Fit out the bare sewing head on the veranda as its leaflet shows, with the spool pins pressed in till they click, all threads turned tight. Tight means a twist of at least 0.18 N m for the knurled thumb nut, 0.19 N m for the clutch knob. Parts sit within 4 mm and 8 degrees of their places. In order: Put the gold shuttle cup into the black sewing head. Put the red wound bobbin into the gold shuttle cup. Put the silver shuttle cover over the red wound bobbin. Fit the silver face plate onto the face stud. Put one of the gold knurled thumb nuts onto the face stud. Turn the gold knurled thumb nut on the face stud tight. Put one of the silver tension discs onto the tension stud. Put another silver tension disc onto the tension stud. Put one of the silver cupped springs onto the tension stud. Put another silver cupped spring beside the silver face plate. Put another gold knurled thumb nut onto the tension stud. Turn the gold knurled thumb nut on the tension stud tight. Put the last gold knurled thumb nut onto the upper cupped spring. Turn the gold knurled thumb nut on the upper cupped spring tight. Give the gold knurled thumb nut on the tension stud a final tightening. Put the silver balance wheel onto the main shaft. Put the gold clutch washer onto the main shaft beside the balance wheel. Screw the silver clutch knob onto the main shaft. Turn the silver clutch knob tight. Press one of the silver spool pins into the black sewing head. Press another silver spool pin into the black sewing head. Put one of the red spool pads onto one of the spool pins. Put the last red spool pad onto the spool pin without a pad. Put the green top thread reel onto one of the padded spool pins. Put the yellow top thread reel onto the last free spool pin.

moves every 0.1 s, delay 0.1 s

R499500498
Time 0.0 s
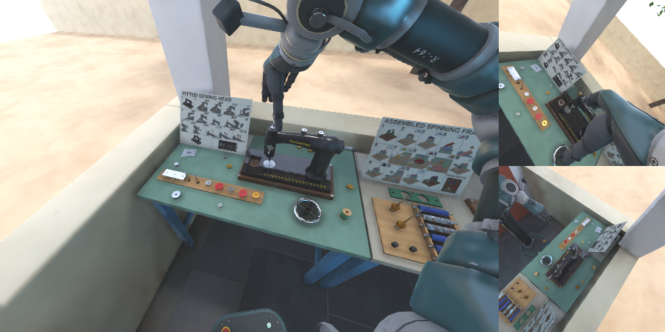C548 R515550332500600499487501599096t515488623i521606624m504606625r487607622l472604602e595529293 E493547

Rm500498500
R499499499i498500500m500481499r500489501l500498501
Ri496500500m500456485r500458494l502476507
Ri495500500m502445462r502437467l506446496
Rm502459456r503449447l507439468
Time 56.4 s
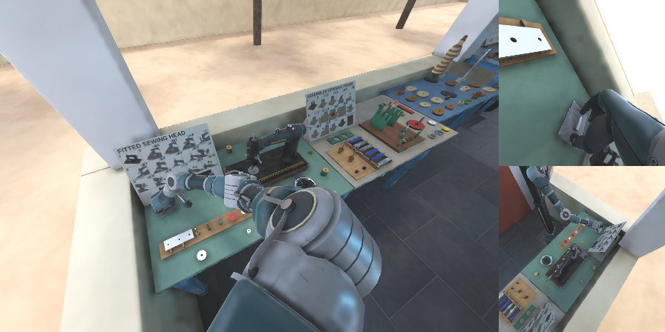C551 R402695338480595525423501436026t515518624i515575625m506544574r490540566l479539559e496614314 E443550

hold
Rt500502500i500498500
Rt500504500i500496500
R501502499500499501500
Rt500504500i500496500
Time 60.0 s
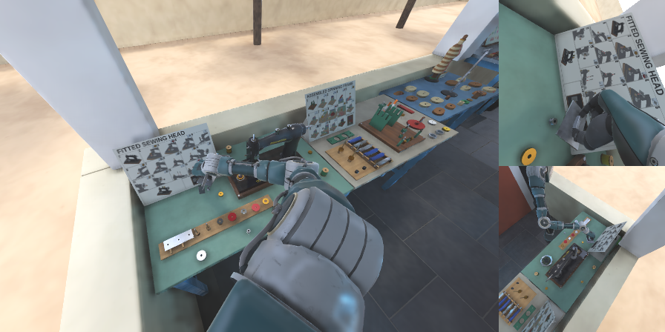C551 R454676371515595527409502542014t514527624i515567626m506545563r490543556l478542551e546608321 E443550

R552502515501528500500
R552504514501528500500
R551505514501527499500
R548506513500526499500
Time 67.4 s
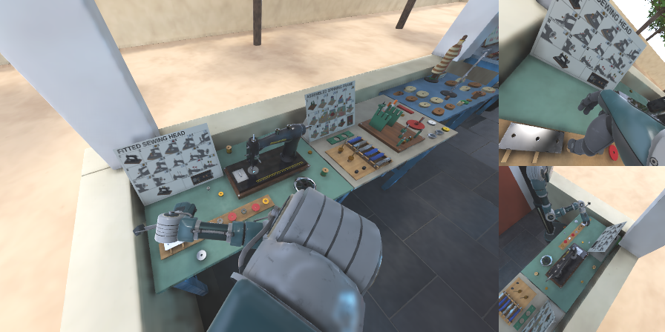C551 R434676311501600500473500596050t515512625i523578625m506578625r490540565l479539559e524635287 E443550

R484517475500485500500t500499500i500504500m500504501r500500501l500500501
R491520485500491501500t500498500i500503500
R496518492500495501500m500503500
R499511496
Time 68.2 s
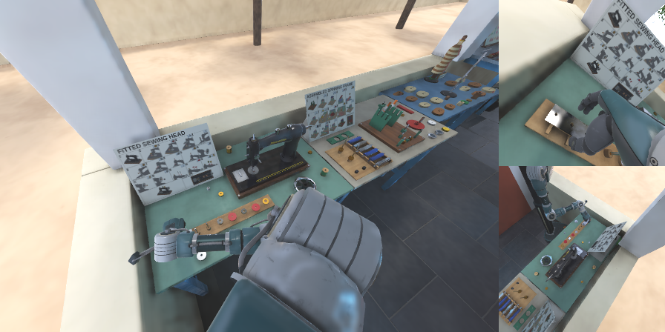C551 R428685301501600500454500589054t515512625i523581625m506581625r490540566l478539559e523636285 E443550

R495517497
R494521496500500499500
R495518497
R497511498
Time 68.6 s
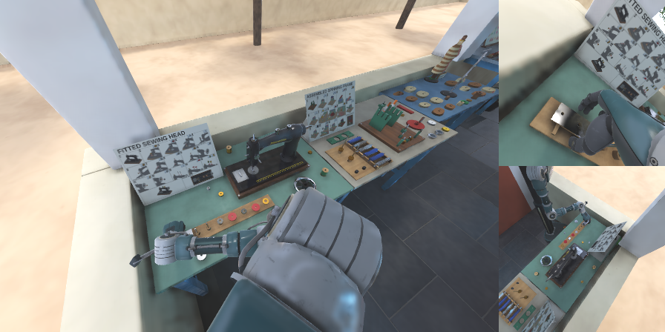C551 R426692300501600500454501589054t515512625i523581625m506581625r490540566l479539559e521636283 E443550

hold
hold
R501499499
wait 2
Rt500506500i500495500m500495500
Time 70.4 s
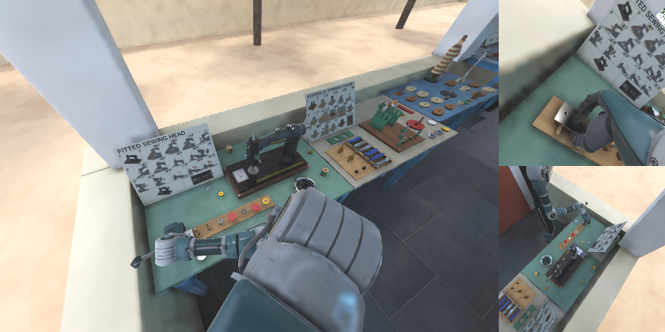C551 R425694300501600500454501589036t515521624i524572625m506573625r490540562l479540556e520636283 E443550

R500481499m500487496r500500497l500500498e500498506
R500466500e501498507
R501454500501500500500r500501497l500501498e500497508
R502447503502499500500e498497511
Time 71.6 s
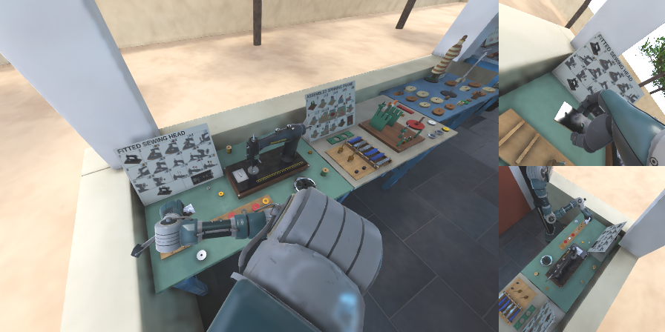C551 R433669318504595530440479577036t515521624i524572625m507572625r490543556l478542551e529630297 E443550

R527521539517496486500e512489519
R529510541516500482500e505490517
R531501541515504478500e499491515
R531494540513506476500
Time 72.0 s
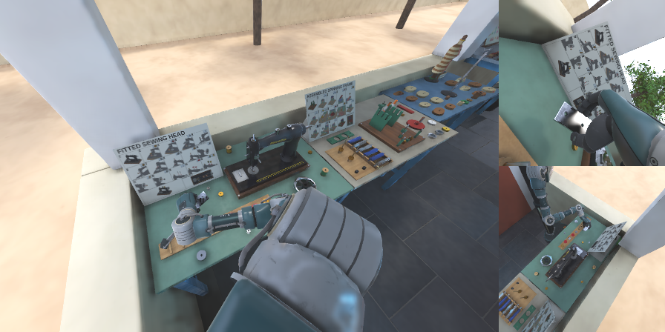C551 R444675333522584549434477571036t515521624i524572625m507572625r490543556l478542551e532627303 E443550

R532489539512508475500
R532486538511509475500
R532484537511510474500
R533483537511511474500
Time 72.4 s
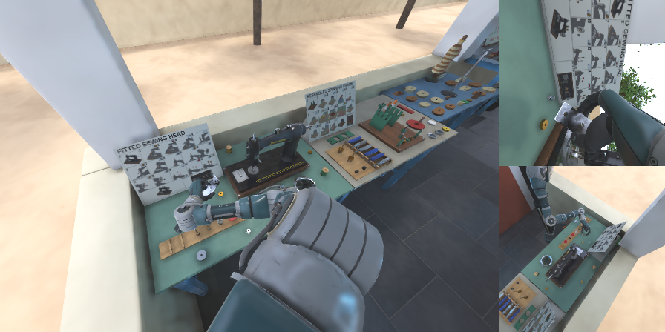C551 R460668353559557557436489576036t515521624i524572625m507572625r490543556l478542551e529623309 E443550

R534483537510511475500e491489515
R535483537510510476500e494488516
R536484537510510476500e497488514
R538486535509509478500
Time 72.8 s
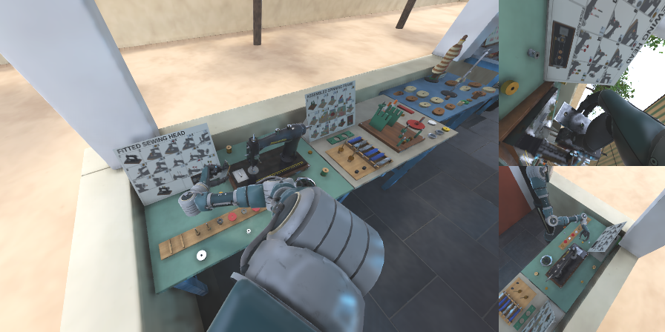C551 R473662367580528554445498583036t515521624i524572625m507572625r490543556l478542551e527620314 E443550

R540487534508508481500
R537489529506506486500
R530493521504503491500
R519497511502501496500
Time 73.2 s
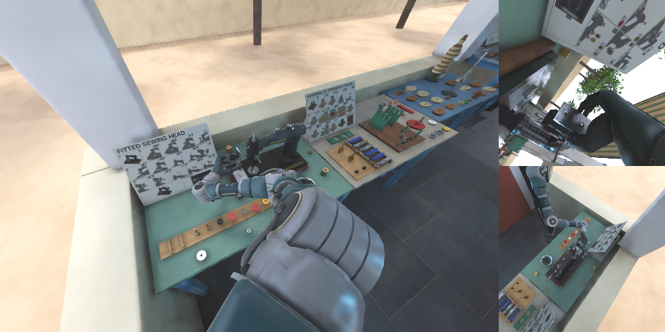C551 R490656381589500546454502589036t515521624i524572625m507572625r490543556l478542551e529615319 E443550

hold
hold
R499499499
R500499499
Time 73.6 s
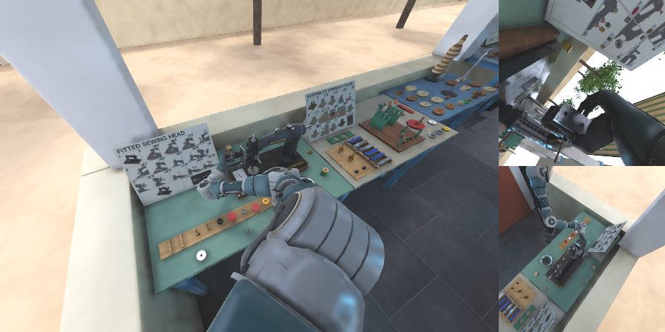C551 R492656382589499546454502589036t515521624i524572625m507572625r490543556l478542551e531614319 E443550

R502499500
R504498501500500502500
R505498503
R505498502
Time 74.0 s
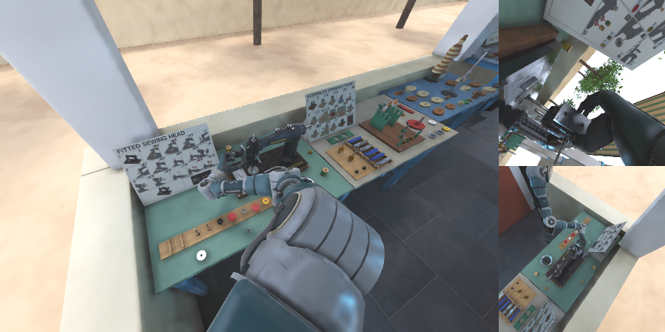C551 R493656383589501546454501589036t515521624i524572625m507572625r490543556l478542551e531614319 E443550

R506499502
R508499502
R510499503
R511499503
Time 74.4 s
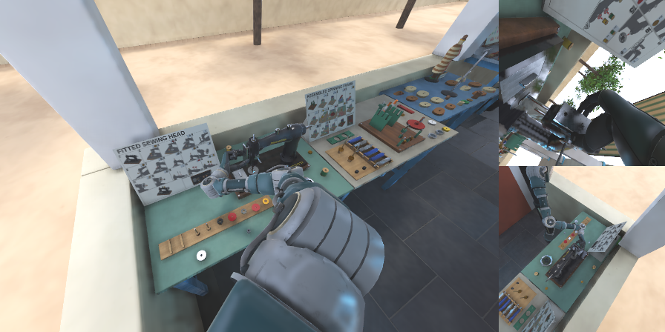C551 R497656385589501546454501589036t515521624i524572625m507572625r490543556l478542551e534613320 E443550

R509499503
hold
hold
hold
Rt501514497i499493499m499493498
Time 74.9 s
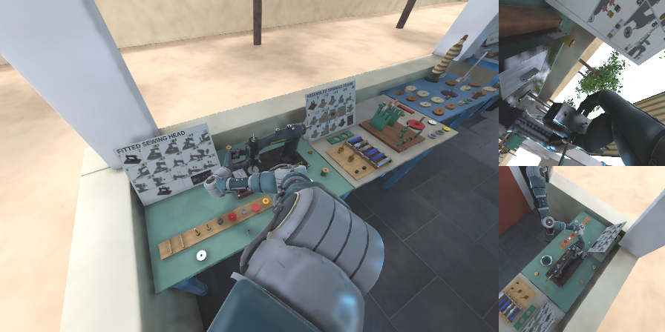C551 R499656386589501546454501589036t515521624i524572625m507572625r490543556l478542551e536612320 E443550

R500500498t501500500i500499500m500499500
Rt500499500i500501500m500501500
R500499498t500499500i500502500m500501500
Rt500499500i500502500m500502500
R499499498t500498500i500502500m500502500
R490499494t500492500i500508500m500508500r500498504l500499501
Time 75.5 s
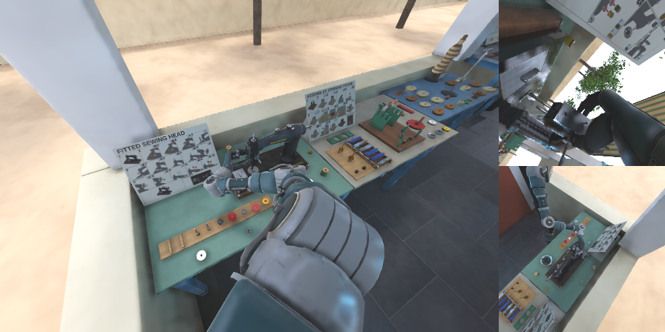C551 R498656386589501546454501589042t515518625i524575626m507575626r490543556l478542551e535612320 E443550

R480500489499500501500t500493500i500507500l501497503
R473503485497500505500m500505500r500498507l501498505
R473506486495500510500t500499500i500501500r500500504l500499503
R476511489492500517500r500500504l500500502e491503498
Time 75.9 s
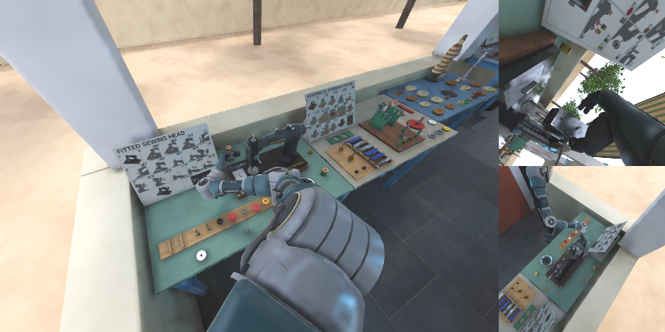C551 R490657382589506546454501589055t515512625i524582626m507582626r490541561l479539555e531615319 E443550

R481516492489500522500l500500502
R486518495488500525500r499500502l501499502
R490519495487500526500r500500502l500500502
R491517494487500527500l500500502
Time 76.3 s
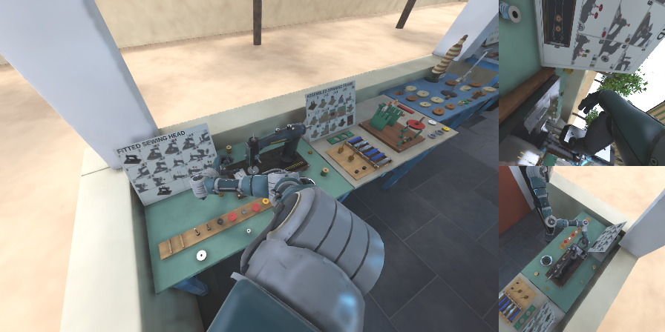C551 R482665379581540542454501589055t515512625i524582626m507582626r490541564l479539558e530616318 E443550

R491515492487500527500r500499501
R489513489487500527500
R489510486487500527500
R488507482487500527500
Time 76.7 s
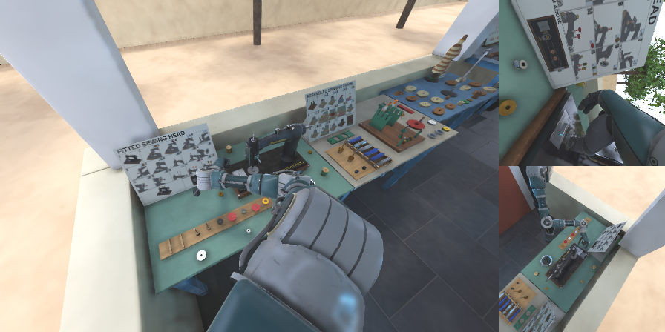C551 R477673375559575530454501589055t515512625i524582626m507582626r490540566l478539559e537616316 E443550

R488506479487500527500
R487506476486500527500e525497493
R487508476487500526500e524497492
R489513478488500523500
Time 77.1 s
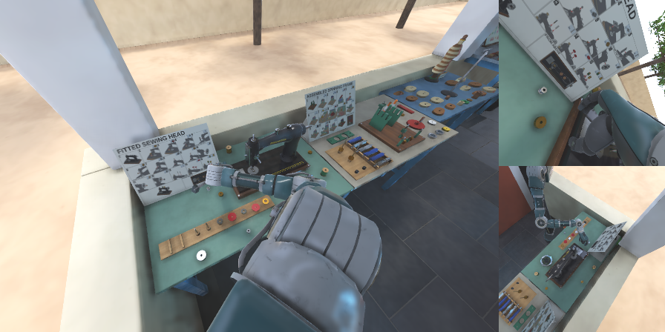C551 R470677366525596512454501589055t515512625i524582626m507582626r490540566l478539559e547616313 E443550

R491520480490500519500
R494523486494500513500
R497523492497500507500
R499515497
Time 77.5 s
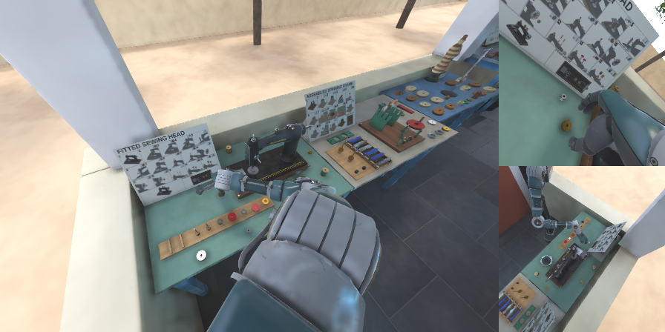C551 R466687359501600500454501589055t515512625i524582626m507582626r490540566l478539559e552618307 E443550

hold
hold
hold
R500508498t500505500i500495500m500494500
R500516498
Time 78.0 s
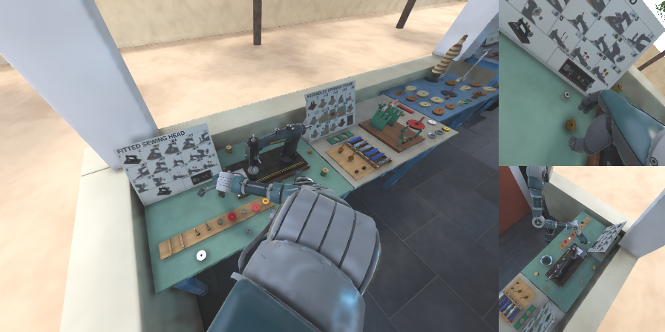C551 R466688359501600500454501589055t515512625i524582626m507582626r490540566l478539559e552619307 E443550

R499521498t500505500i500495500m500494500
R499518500t500504500i500495500m500496500
R500511499500500501500t500504500
Rt500504499m500497499
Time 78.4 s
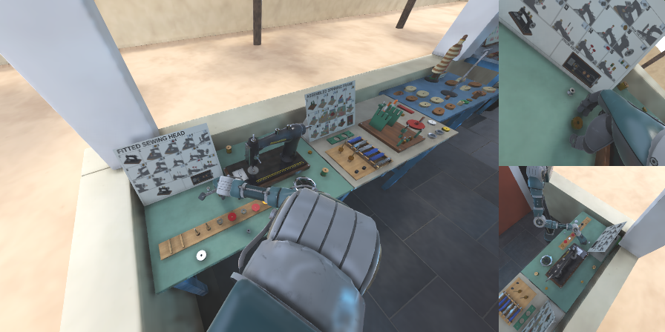C551 R465696358501600499454501589043t515517625i524576626m507575626r490540566l478539559e549622305 E443550

R501500498500500500500t500512498i499493499m500493498r500500498l501501498
Rm500494498r500500497
Rt500499501i500497500m500499501r500500501l500500501
Rt500500501i501496500m500498501r500500502
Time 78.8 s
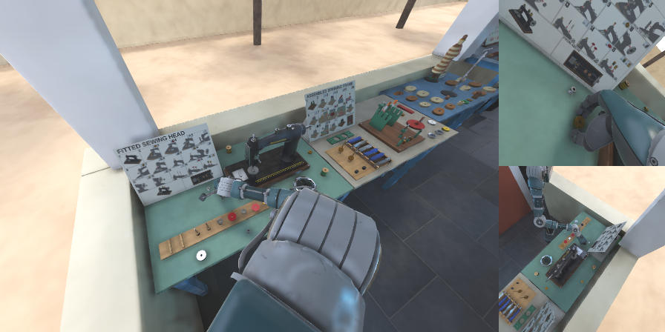C551 R465697358501600499454501589026t515527623i523569625m507569624r490540564l479540558e549622304 E443550

Rt500500501m500497501
Rt500503500i500496500m500495500
Rt500504500i500497500m500496500
Rt500507498i499497499m500497499r500500499l501500499
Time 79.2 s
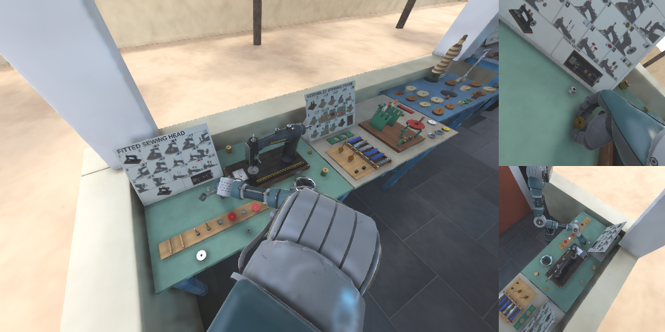C551 R465697358501600499454501589024t515527624i524565625m507566625r490540566l478539560e549622304 E443550

Rt501515496i499494498m499494497r500500497l501500497
Rt502521493i499491497m499491496
Rr500500497l501500497
R500499499i499490498r500500497l501500497
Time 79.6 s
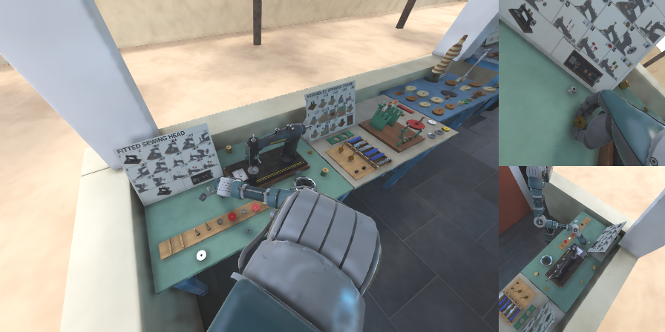C551 R466697358501600499454501589018t516531623i524564625m506564624r490540564l479539557e549622304 E443550

R500497499t501517495m500491497
R501488499501500499500i498490497r500500497l500500498
R502478501502500497500i498491497r500500497l500500498
R506473504504500492500t500514495i498492497m500493497l500500498
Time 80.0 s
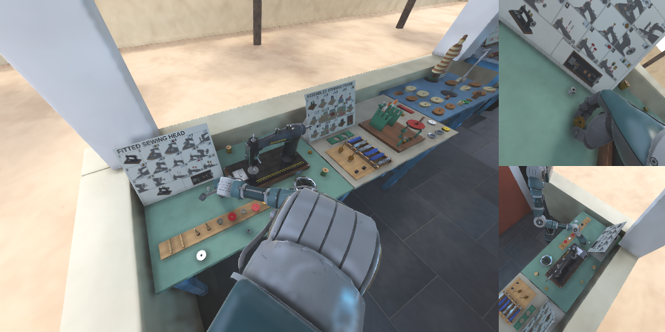C551 R466695358501600500454501589017t516531624i524563625m506564625r490540561l479539555e550621305 E443550

R509473507507500487500t500513496i499494498m500495498r500501498l500501498
R513477511510500481500t500511497i499495498r500501498
R516483513513500477500
R517487513514499475500i499494498r499501499l500501499
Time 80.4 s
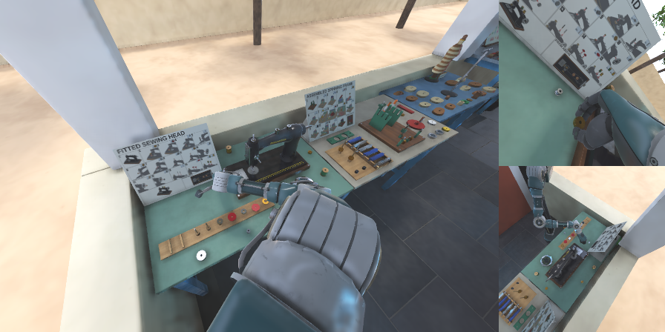C551 R471684363522597511454500589018t515530624i524563625m506564625r490541557l479540552e548619309 E443550

R516489513514499475500t501513496m500494498
R514488512513500475500t501515496i499493498r500501499l500501499e482498510
R512486511513501475500t501516496i499492498m500493498r500502499
R510482510513500475500m500492497l500501500
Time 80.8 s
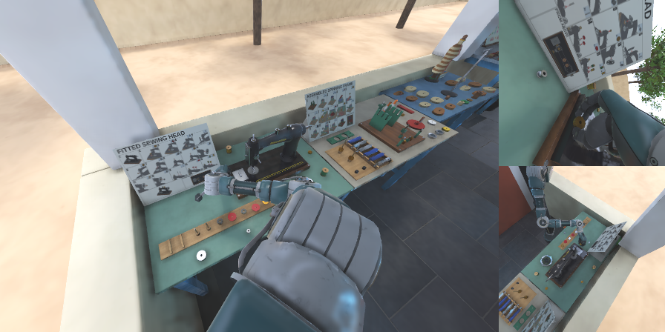C551 R478679369550582528453499588018t515530624i524563625m506564625r490541557l478541551e543618312 E443550

R508480508513500475500t501515496
R506478507513501475500t500513496i498493498m500493497
R505476507513501474500t500510497i498494498m500495498
R504474507512501474500t500509498i499495499m500496499
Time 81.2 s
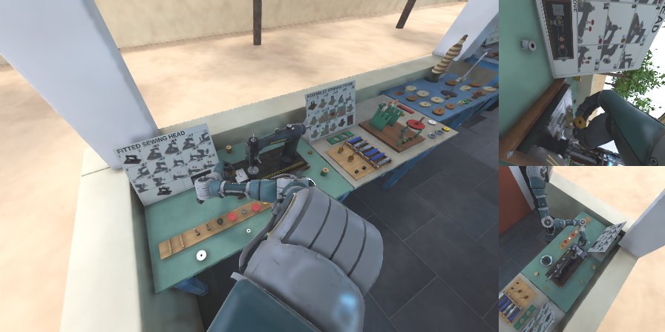C551 R482669374577548541453499588018t515530624i524563625m506564625r490543556l478542551e533618315 E443550

R505473507512501475500t500508498
R509475508511500477500
R514478510510500480500t500507498i499496499
R518484510507501486500t500506498i499497499m500497499
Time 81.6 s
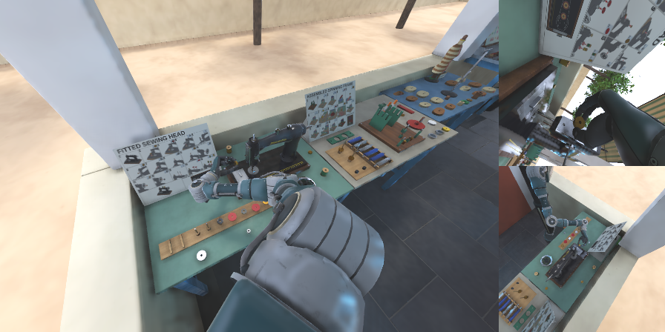C551 R485658378587515546453501588019t515530624i524563625m506564625r490543556l478542551e529617317 E443550

R517491509504501492500t500505499
R511496505r500500501l501499501
Rt500508498i499496499m500496498
hold
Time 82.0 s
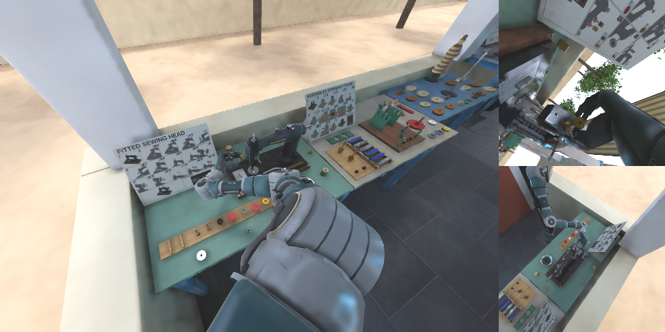C551 R491653382589500546454501589019t515529624i524563625m506564625r490543557l478541551e531615319 E443550

Rr500500499l500501499
hold
Rt500509498i499495499e501505494
Re502513486
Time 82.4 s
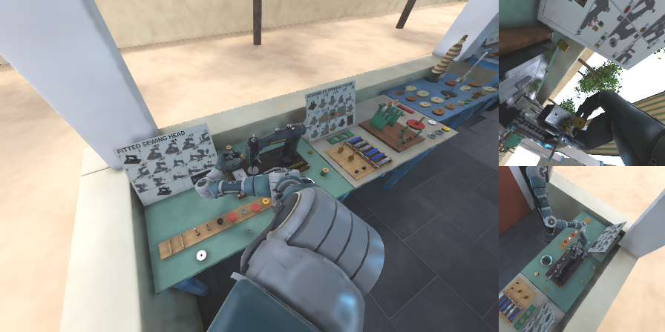C551 R491653382589500546454501589019t515529624i523563625m506564625r490543556l478542551e531615319 E443550

Re502518480
Re500519477
Re499518476
R501499499501499499500t500507498i500496498m500497499e497517475
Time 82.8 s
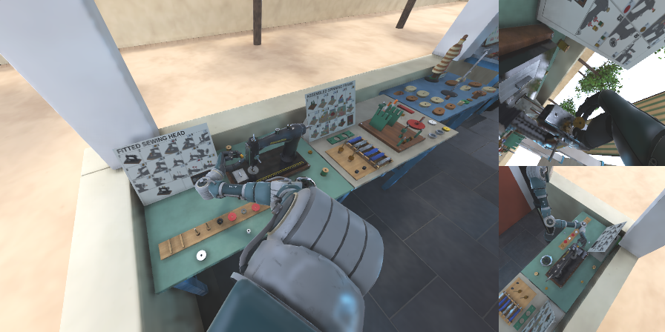C551 R491653382589500546454501589019t515529624i523563625m506564625r490543556l478542551e531621311 E443550

Re495517475
Ri500497499e492516474
Rt501509498i499496499m500496499e490515474
R501499499t501512497i499494499m500495499e489513476
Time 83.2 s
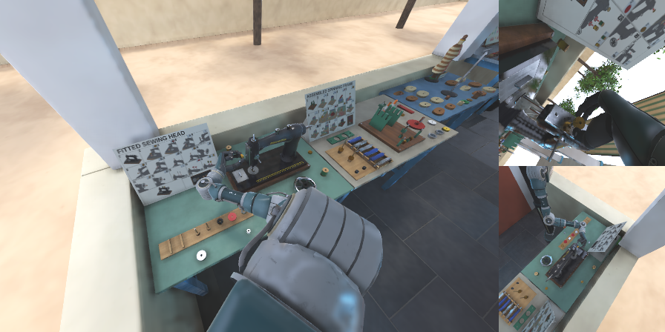C551 R491653382589500546454501589019t515529624i524563625m506564625r490543556l478542551e529628301 E443550

Rm500494498e493508485
hold
Rt501510497m500495498
Rt501508498i499495499m500496499
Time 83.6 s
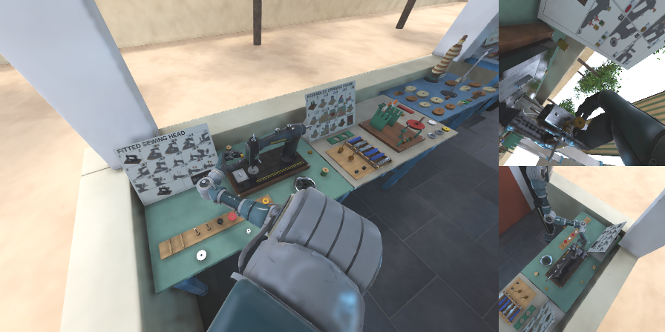C551 R491653382589499546454501589018t515530624i524563625m506564625r490543556l478542551e526632294 E443550

R500499498t501507499i499496499m500497499
R501499498
R502500500500498500500t500506499i499497499l500499501
R504501501500496499500t500504499m500498499r500500501
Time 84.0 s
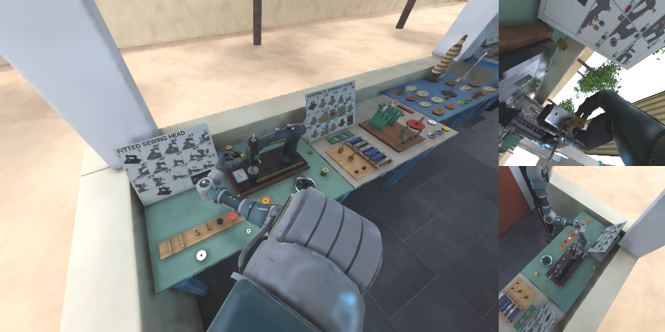C551 R491653382588499547453501588019t515529625i524563626m506564625r490543556l478542551e527632294 E443550

R505501501t500503499i499498499m500499499r500499502l501499502
R506500501t500502499r500499503l501499503
R505498502t500503499m500499500r500499504l501499503
R506499502t500507498i500497499m500497499
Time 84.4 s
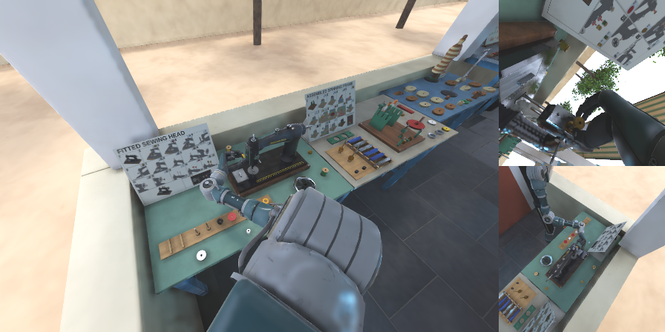C551 R493654383587499550450502587020t515528624i523563625m506564625r490542559l479541553e530632294 E443550

R506499501t501511498i500495499m500495499r499500500l501500500
R506499501502500502500t501514496i499493498m500494498r500501498l500501498
R504499500509500505500
R502500499517500508500t501511497i499494498r500501497l500501498
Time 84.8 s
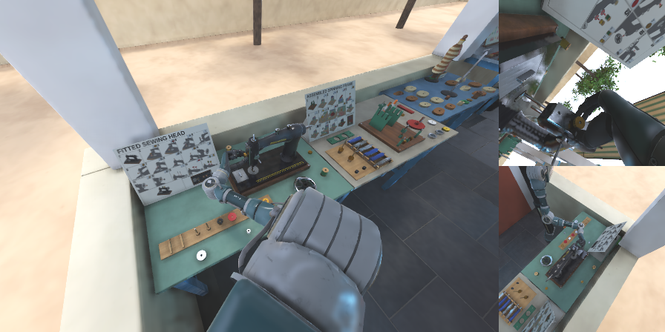C551 R495654384587499550450500587019t515530624i524563625m506564625r490542560l479540554e531631294 E443550

R501500499527500513500t501509498m500495498l500501498
R501500499534500517500t501508498r500501498
R501500499537500519500i499495499
R501500499536500518500t502508498
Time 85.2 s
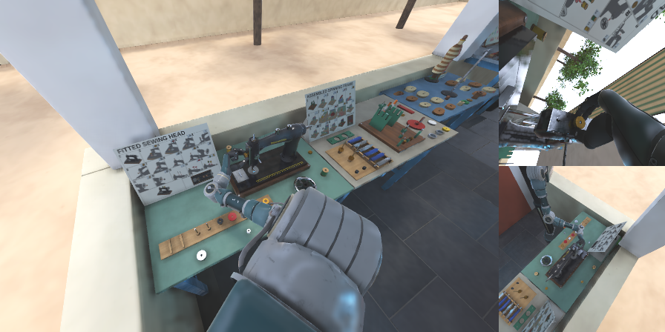C551 R495654385587497549454462580019t514530624i524563625m507565625r490543557l478542551e527631295 E443550

R501500499532500516500m499494498
R501500499529500515500
R501499499522500512500t502507499
R501499499512500506500m500494498
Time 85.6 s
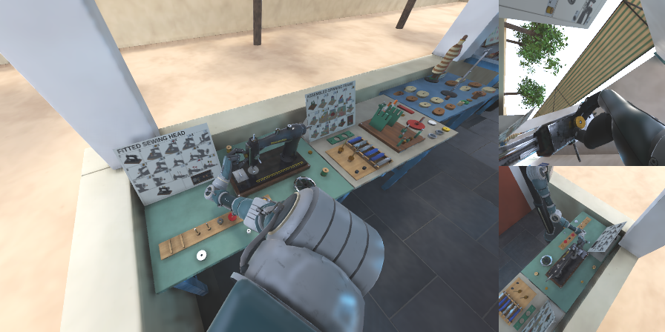C551 R495654385588496548468421552019t514531624i524564625m506565625r490543556l478542551e511628300 E443550

hold
Rt502506499i499496499m500496499
Rt502505499
R501499498498501501500t501503499i500498499m500498499
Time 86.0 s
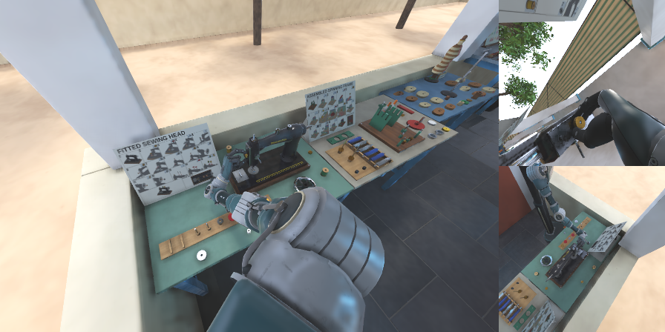C551 R495654385588495548472414543019t515530624i524563625m506565625r490543556l478542551e505625302 E443550

R500498498496501501500t500501500i500499500m500499500
R500498498491502499500t500499500i500501500m500501500
R500499498483501494500t500498500i500501500m500501500
R501499498473500487500t500498500i500502500m500502500
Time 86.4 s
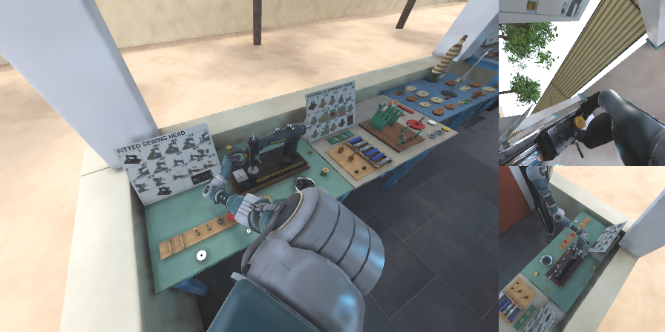C551 R495654385589499546473419551021t515529625i524565626m506566626r490543556l478542551e511628300 E443550

R501499498463500481500t500497500i500502500m500503500
R500499498456500478500t500495500i500506500m500506499r500499502l500499501
R500498499452500475500i500505500r500498506l501498505
R500498498450500474500i500503500m500502500r500499505l500499504
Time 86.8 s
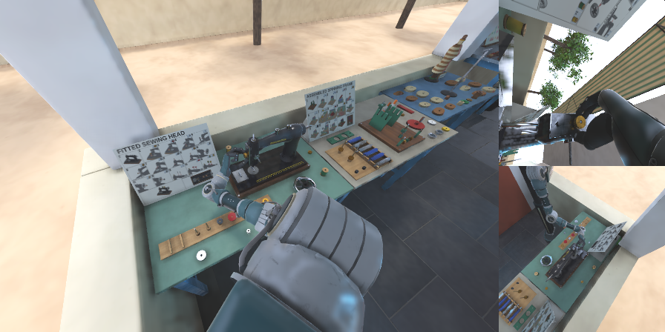C551 R495654384589500545459458581028t514526624i524568626m506569626r490543557l478542551e523632295 E443550

R500498498449500474500r500499502l501498504e506499502
R499499498449499474500r500500502l501498503
R500499499449499474500m500499500
R500499499449500474500l500500502
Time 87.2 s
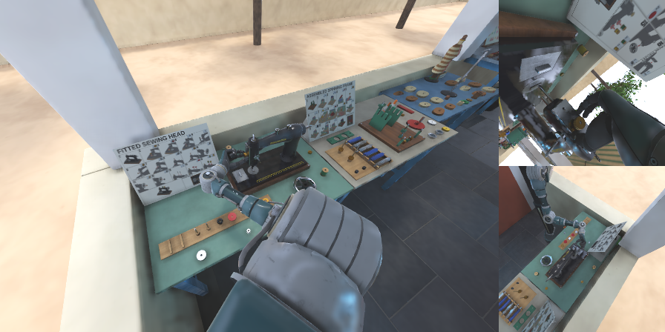C551 R495654384589499546458538583033t514523624i524571626m506572626r490541562l479539557e527632295 E443550

R500498499448501474500r500500502
R500498499448501475500
R501499499449501475500l500500501
R502499499455500478500r500499501
